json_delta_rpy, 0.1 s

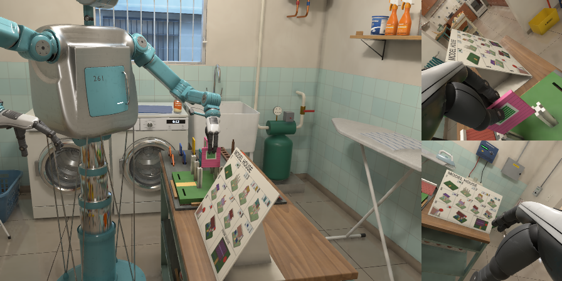R 337 -431 1129, 16 36 -92, 88 38 30, 96, tips 15 -12 123, 21 106 124, 4 106 125. L 487 210 1003, 4 -6 -100, -73 68 -7, 1, tips 15 -36 124, 23 -52 126, 6 -53 125. Base. Camera 1279 -980 1450, -53 80 -27, 83 56 4

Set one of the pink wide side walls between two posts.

{"left": {"position": {"x": -0.5, "y": 0.5, "z": -2.0}, "grip": 0.00}}
